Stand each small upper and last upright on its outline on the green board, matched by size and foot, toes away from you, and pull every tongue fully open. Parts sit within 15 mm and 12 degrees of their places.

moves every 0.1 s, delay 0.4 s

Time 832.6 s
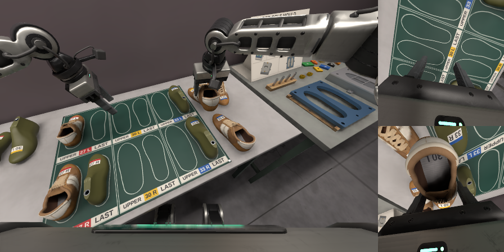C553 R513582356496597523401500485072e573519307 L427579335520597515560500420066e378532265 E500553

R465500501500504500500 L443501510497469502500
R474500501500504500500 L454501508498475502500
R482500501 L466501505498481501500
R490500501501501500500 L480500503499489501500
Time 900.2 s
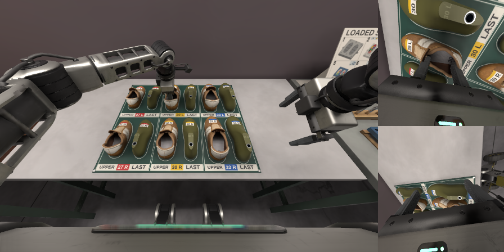C553 R574573309500596529498529404110e630525248 L480598371499597526503526403051e429539307 E500553

hold
L499500500
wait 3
L500500500501501501490
L500500500501501501490
L500496500500501500490
L501489500500500500460
L501481500
L500478500
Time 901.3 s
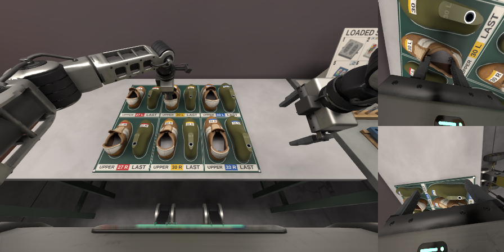C553 R574573309500596529498529404110e630525248 L480598371499596526502526404041e429539307 E500553

L500485500
L500495500
hold
L500500500
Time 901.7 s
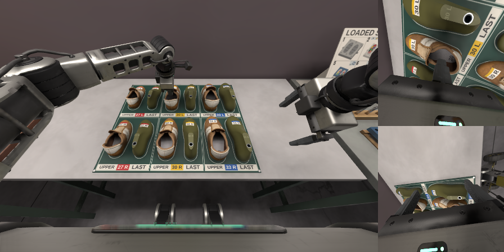C553 R574573309500596529498529404110e630525248 L480591371499596527502527404000e429536307 E500553

hold
L496498498
L489496495500500500540
L477492489500500500540
L464490482500500500540
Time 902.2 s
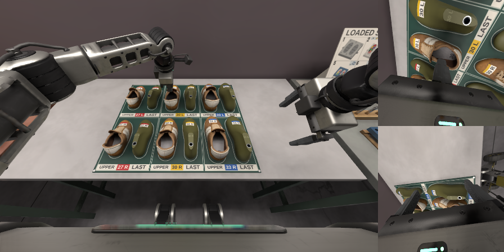C553 R574573309500596529498529404110e630525248 L480590371499596526502526404000e428535307 E500553

L455487478500500500540
L450486476499500500540
L449485475499500500531
L449484475
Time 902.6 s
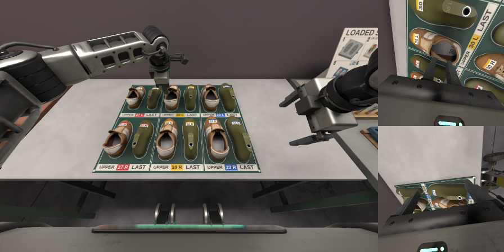C553 R574573309500596529498529404110e630525248 L473587368499596527502527404050e417534304 E500553

L451485476
L454487478
L463488482
L473490486
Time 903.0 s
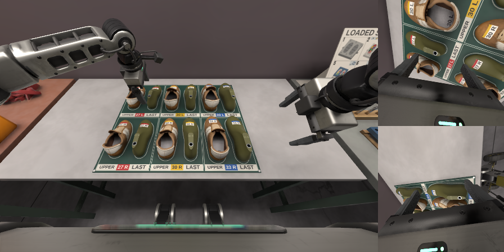C553 R574573309500596529498529404110e630525248 L451581357499596527503527404110e397531291 E500553

L484494492
L492496497
L497498499
hold
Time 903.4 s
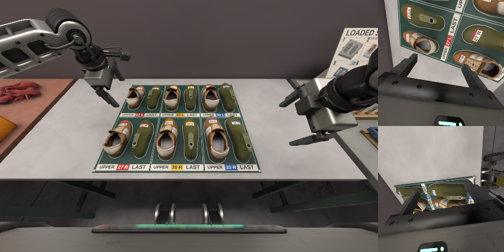C553 R574573309500596529498529404110e630525248 L433575348499596527502527404110e385529279 E500553

hold
hold
hold
hold
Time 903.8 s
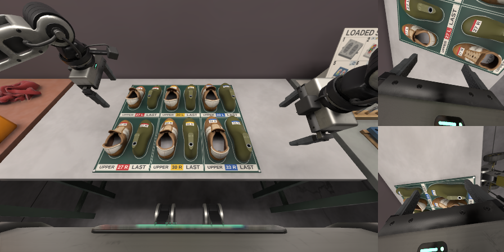C553 R574573309500596529498529404110e630525248 L429573346499596526502526404110e384529277 E500553

hold
hold
hold
hold
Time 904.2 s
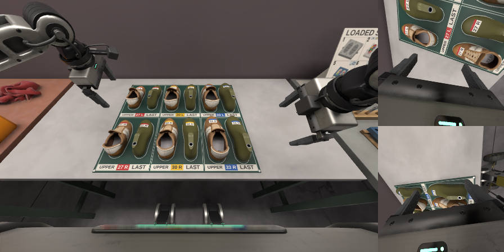C553 R574573309500596529498529404110e630525248 L429573346499596526502526404110e384529277 E500553

hold
hold
hold
hold
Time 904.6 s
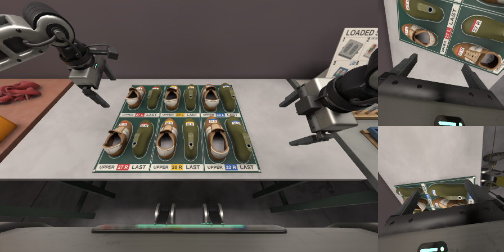C553 R574573309500596529498529404110e630525248 L429573347499596526502526404110e384529277 E500553

done
